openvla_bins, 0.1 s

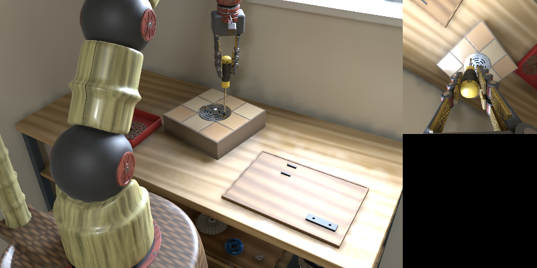R 78 -205 1326, 1 79 62, -99 8 -8, 31. Base. Camera 849, -3 -82 -57

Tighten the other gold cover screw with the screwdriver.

128 128 128 129 150 143 42 128 128 128
